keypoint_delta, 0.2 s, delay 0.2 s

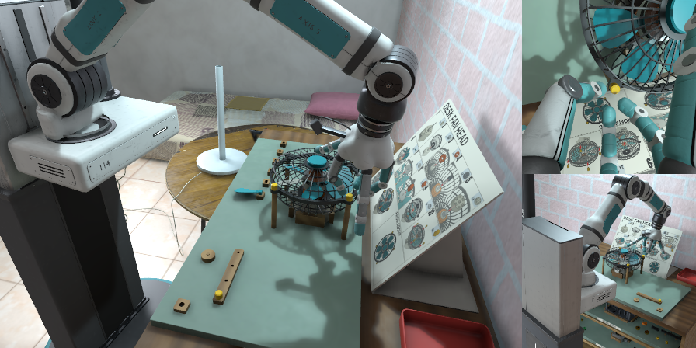R 184 402 606, -7 97 21, 98 2 22, 22, tips 0 -19 147, 111 -36 131, 11 15 146, -11 15 146, -111 -36 131. Base. Camera 567, 0 52 85, 100 0 0

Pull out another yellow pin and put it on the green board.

R499504500498501500507501502t500500500i503499497m500500500r500500500l498499498 B500500500
